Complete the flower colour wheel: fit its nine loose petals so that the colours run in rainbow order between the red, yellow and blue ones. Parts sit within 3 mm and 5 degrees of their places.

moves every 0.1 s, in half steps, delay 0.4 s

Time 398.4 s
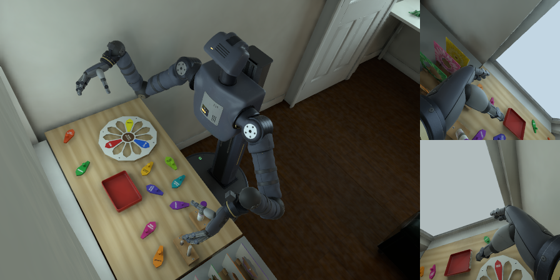C552 R404748497515553417402497481096t515488623i521606624m504606625r487607622l472604602e446799559 L513755360417546532516465592096t515512623i521394624m504394625r487393622l472396602e600789393

hold
R500496500 L500496500
R500486500e500486500 L500486500e500486500
R500474500e502472501 L500474500e500472500
R502460501e500462500 L500460500e500462500
R502452501e496454500 L502452501e497454496
R500448500e493450501 L500448500e498452495
R500454500e496454500 L500454500e499456497
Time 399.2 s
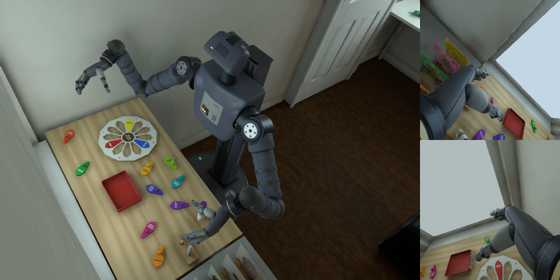C552 R404746497515553417402498481096t515488623i521606624m504606625r487607622l472604602e446797559 L513752360417546532516465592096t515512623i521394624m504394625r487393622l472396602e600788393

R500458500e500460500 L500458500e500458500
R500460500e502460501 L500460500e502460501
R500460500e500460500 L500460500e502460501
R500462500e503462499 L500462500e501462503
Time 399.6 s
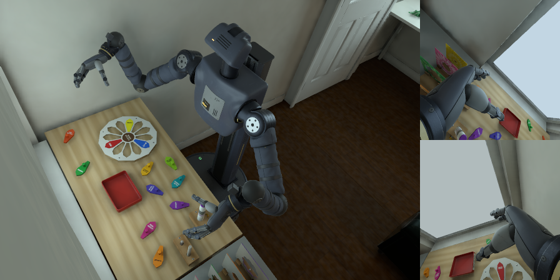C552 R404736497515553417402497481096t515488623i521606624m504606625r487607622l472604602e445788559 L513742360417546532516465592096t515512623i521394624m504394625r487393622l472396602e600778392

R500458500e501458498 L500458500e499460502
R500456500e500458500 L500456500e500458500
R500458500e500458500 L502458501e500458500
R500460500e502460501 L500460500e502460501
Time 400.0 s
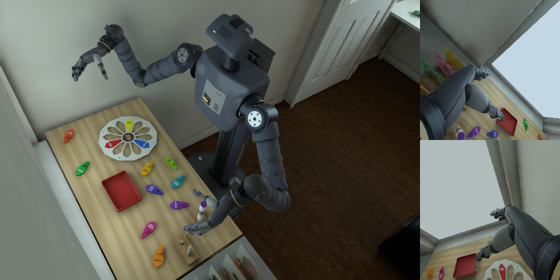C552 R404727497515553417402497481096t515488623i521606624m504606625r487607622l472604602e445779559 L513734360417546532516465592096t515512623i521394624m504394625r487393622l472396602e600769392

R500460500e502460501 L500460500e500458500
R500464500e504464500 L500464500e501462503
R502474501e510472499 L500474500e501472507
Le502486505
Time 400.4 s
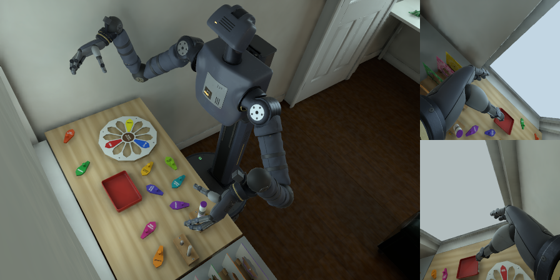C552 R404718497515553417402497481096t515488623i521606624m504606625r487607622l472604602e445770559 L513724360417546532516465592096t515512623i521394624m504394625r487393622l472396602e600760392

R500498500
hold
hold
hold
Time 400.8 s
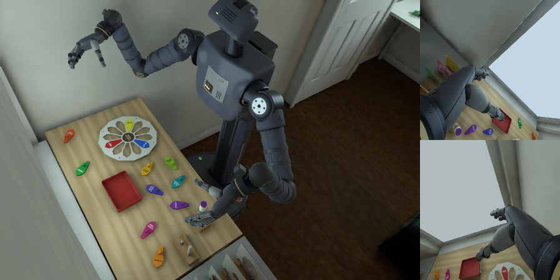C552 R404711497515553417402497481096t515488623i521606624m504606625r487607622l472604602e446762559 L513718360417546532516465592096t515512623i521394624m504394625r487393622l472396602e600752393

hold
Rr500499500 L502498501
Ri501500500m501500500r500482501l500495503
Ri502500500r501452490l503467506
Rm502500500r502437461l507440489
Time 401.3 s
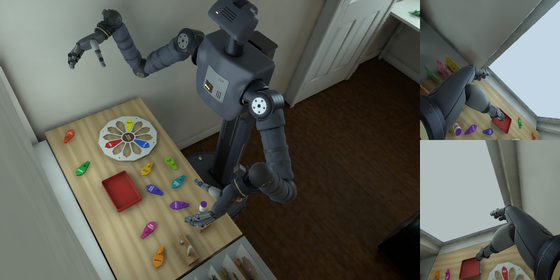C552 R404712497515553417402497481096t515488623i521606624m504606625r487607622l472604602e446762559 L513718360417546532516465592096t515512623i521394624m504394625r487393622l472396602e600752393

Ri502500500r502455449l507442460
Rr501481460l502469454
Rr501498480l501494468
Rl501501491
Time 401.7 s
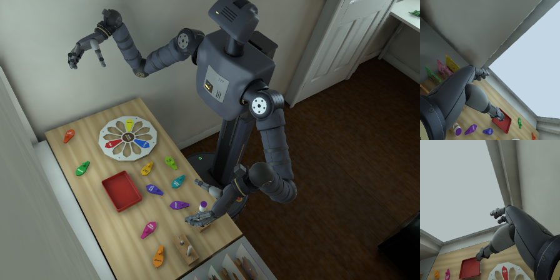C552 R404711497515553417402497481096t515488623i522605624m505606625r488572618l474584609e446762559 L513718360417546532516465592096t515512623i521394624m504394625r487393622l472396602e600752393

Ri500499501r500500495l501500496
R508502498501498498500t500502501m500498500r500500498
R519506495501494494500t500503501i500494501m500497500r500500498
R535512490502488488500t500504501m500495500e504498521
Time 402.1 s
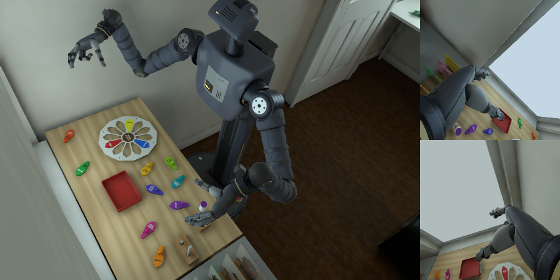C552 R404711497515553417402497481096t515488623i524605624m506606625r490540571l478539564e446762559 L513718360417546532516465592096t515512623i521394624m504394625r487393622l472396602e600752393

R551518487503484483500t500507501i500495500m500492500e510496535
R564526483504480477500i500496499m500490500e513496546
R576530478503476474500t500508500i500497498e514502533
R580536476504474472500t500511500m500489500e515506527
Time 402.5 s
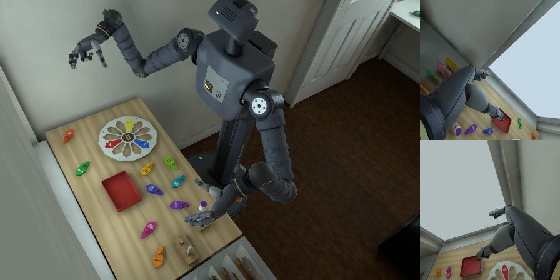C552 R406712497518553417402499479096t515489623i524602626m506605625r490540566l479539560e446762559 L513718360417546532516465592096t515512623i521394624m504394625r487393622l472396602e600752393

R580538476505474471500t500511500i500494499m500492500e519506527
R580540476505474471500t500511500i500490500m500488500e521510516
R582542477504474472500t500511500i500489500m500493500e523520499
R582546477506474473500t500510500i500490500m500488500e526528489
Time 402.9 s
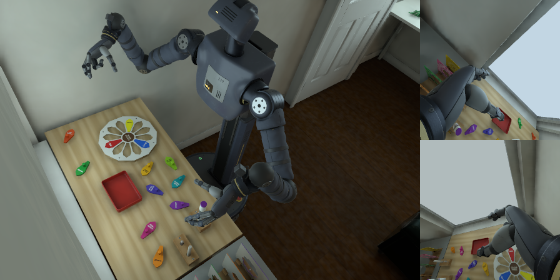C552 R420717493537551422407515465081t515497625i523592627m506595625r490540566l479539560e449762567 L513718360417546532516465592096t515512623i521394624m504394625r487393622l472396602e600752393

R580548476506474473500t500510500i500489500m500493500
R581548474507474472500t500509500i500489500m500489500
R583550475507474472500t500509500i500494500m500495500
R583552475506474473500t500503500i500494500m500495500
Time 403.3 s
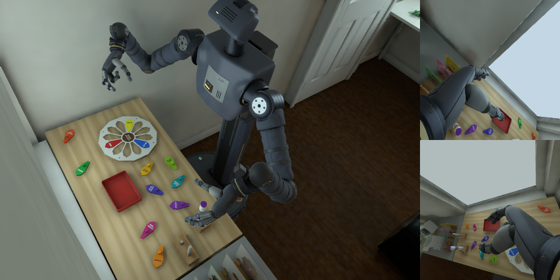C552 R438726488561542433421535450057t515511625i523583626m506583625r490540566l479539560e453765570 L513718360417546532516465592096t515512623i521394624m504394625r487393622l472396602e600752393

R583552475506476473500t500504500m500496500e544532483
R583552475508476473500t500503499i500497499m500498499e546532482
R583554475507476474500t501511497i500494498m500494498r500501498l500501498
R584556476506478476500t500502500i500498500m500499500r500501500l500501500
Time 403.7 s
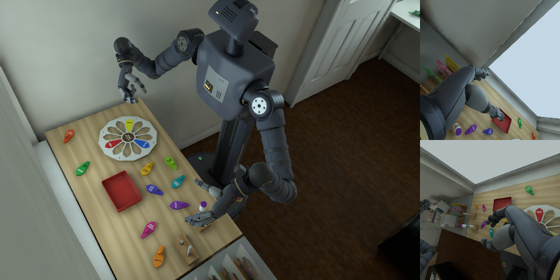C552 R457736483580530448441552438034t515522625i523571626m506572625r490540566l479539560e460771567 L513718360417546532516465592096t515512623i521394624m504394625r487393622l472396602e600752393

R586558477506482481500t500506499i500497500m500497500r500500499l500500499
R586560477505488487500t499496501i500503501m500501501r500500501l500500501
R586562477503492490500e571522500
R586562477501496494500r500500501e576518503
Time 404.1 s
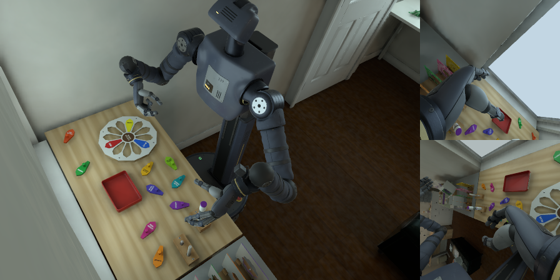C552 R477748478594513468467565432021t516530623i523565624m506566624r490540565l479539559e473779564 L513718360417546532516465592096t515512623i521394624m504394625r487393622l472396602e600752393

R583562478501498498500e575512509
R574558482
R563552485
R547538489
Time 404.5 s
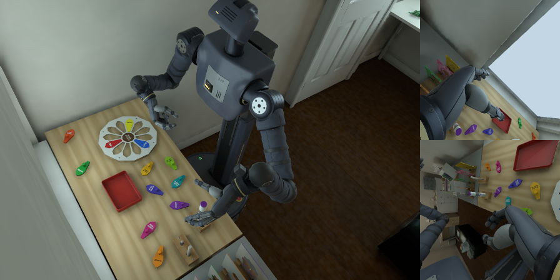C552 R494759473597504476480570432023t515528624i523566625m506566625r490540566l478539559e484782564 L513718360417546532516465592096t515512623i521394624m504394625r487393622l472396602e600752393

R529524493
R514512496
R503504499500500500500
R500500500
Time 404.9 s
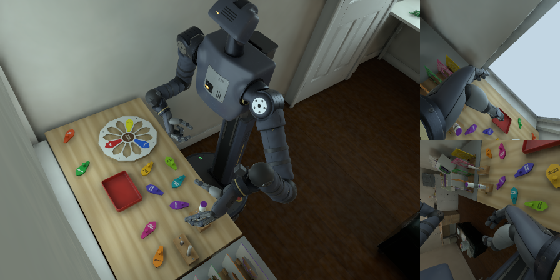C552 R510772469597503477482570431025t515527624i523567625m506567625r490540566l478540560e498784566 L513718360417546532516465592096t515512623i521394624m504394625r487393622l472396602e600752393

hold
hold
B500500496
B500500490
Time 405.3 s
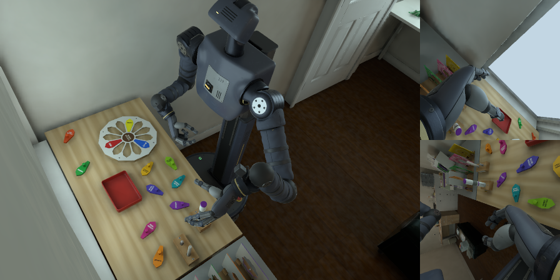C552 R514775468597503477481570432025t515527624i523567625m506567625r490540566l478539560e502784567 L513718360417546532516465592096t515512623i521394624m504394625r487393622l472396602e600752393

B500500481
B500500472
L496500503 B500500464
R499500502 B500500457
B500500450
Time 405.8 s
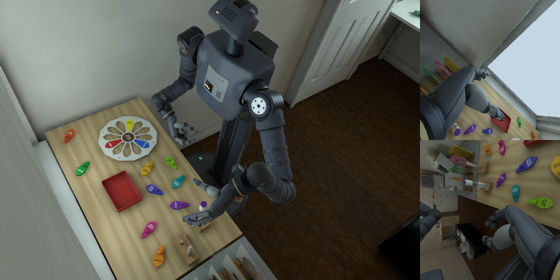C552 R514775469597503475480570432025t515527624i523567625m506567625r490540566l478539560e502784567 L511718361417545533518465592096t515512623i521394624m504394625r487393622l472396602e599752393

R499500502 B500500443
L497498501 B500500438
B500500433
L499500502 B500500428
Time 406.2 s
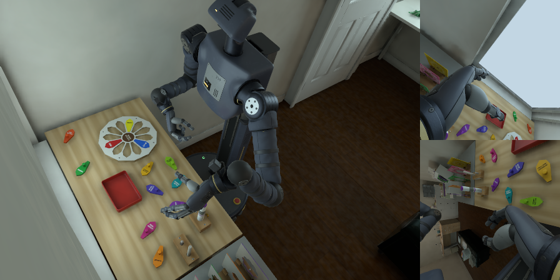C552 R508775475593503463471570435025t515527624i523567625m506567625r490540566l478540560e511784574 L491718368423545544530465589096t515512623i521394624m504394625r487393622l472396602e582752388

B500500424
B500500421
B500500418
B500500416
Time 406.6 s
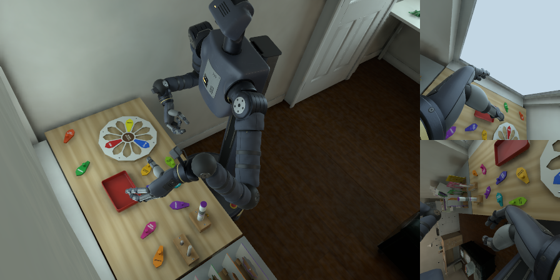C552 R502775483585503447461570441025t515527624i523567625m506567625r490540566l478539560e520784580 L467718381431546557545465582096t515512623i521394624m504394625r487393622l472396602e563752385

L499500502 B500500416
B500500416
B500500417
B500500418
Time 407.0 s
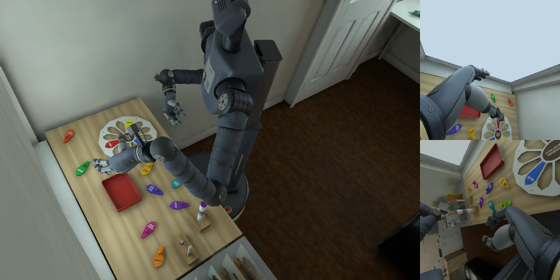C552 R497775496570503429448570452025t515527624i523567625m506567625r490540566l478540560e537784586 L439718405447546571563465569096t515512623i521394624m504394625r487393622l472396602e534752386

B500500421
B500500425
B500500429
L501498498 B500500434
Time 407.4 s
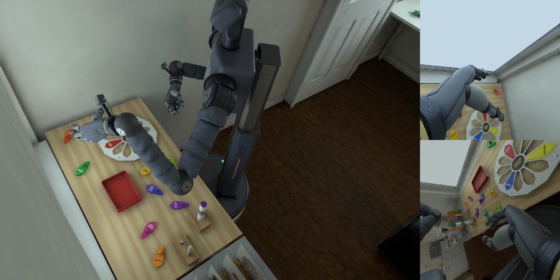C552 R495775510550503414437570466025t515527624i523567625m506567625r490540566l478540560e556784588 L416718437466546582578465552096t515512623i521394624m504394625r487393622l472396602e503752395

B500500439
L501500498 B500500446
L501500498 B500500452
B500500460
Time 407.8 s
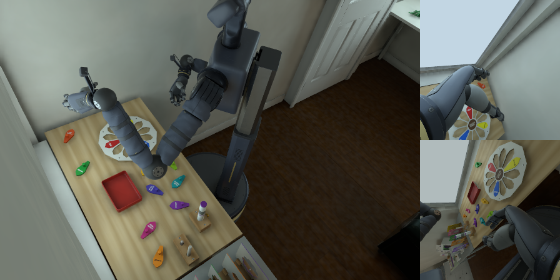C552 R496775523530503405432570481025t515527624i523567625m506567625r490540566l478540560e573784585 L403718470485546588588465533096t515512623i521394624m504394625r487393622l472396602e478752410

L501500498 B500500467
B500500475
L501500498 B500500483
L500500496 B500500492
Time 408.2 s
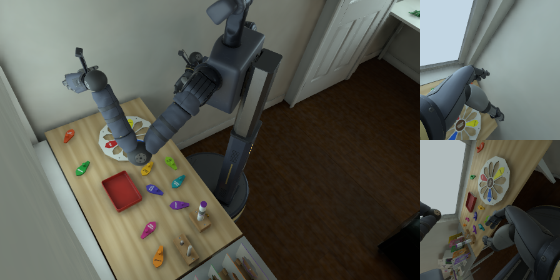C552 R499775532514503401429570492025t515527624i523567625m506567625r490540566l478540560e585784581 L398718494499546589592465519096t515512623i521394624m504394625r487393622l472396602e462752423

B495500498
B483500500
R502498497 B468500500
B455500500
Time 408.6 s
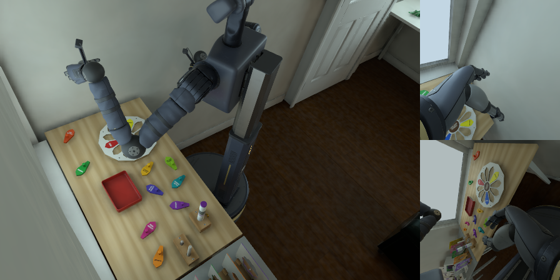C552 R501775536508503400429570497025t515527624i523567625m506567625r490540566l478540560e591784578 L397718504505546589593465513096t515512623i521394624m504394625r487393622l472396602e456752431

L512492495 B447500501
B446500501
B452500500
B463500500
